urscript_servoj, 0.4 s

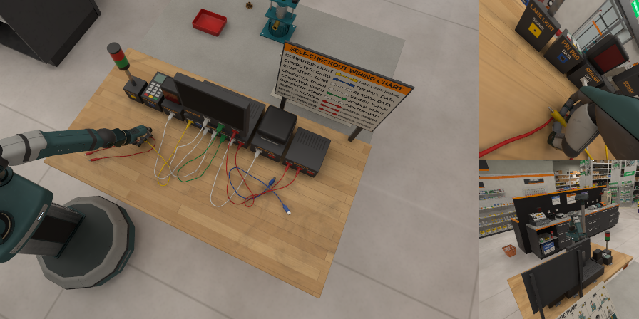R joints -64 41 96 5 -11, 332 575 846, 12 -3 -99, 29 96 1, 4, tips 18 35 107, 18 65 106, 7 43 74. Torso joints 570. Base. Camera 956 263 2088, -15 31 -94, 90 43 0
servoj([-1.1172, 0.7126, 1.6715, 0.0926, -0.1965])
rq_move(245)
set_thumb([0.018, 0.035, 0.107])
set_index([0.018, 0.065, 0.106])
set_middle([0.007, 0.043, 0.074])
set_torso([0.570])
set_base([0.000, 0.000, 0.0000])

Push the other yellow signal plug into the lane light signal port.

servoj([-1.1168, 0.7213, 1.6687, 0.0979, -0.1996])
rq_move(244)
set_thumb([0.018, 0.036, 0.106])
set_index([0.018, 0.064, 0.108])
set_middle([0.007, 0.044, 0.073])
set_base([0.000, 0.000, -0.0003])
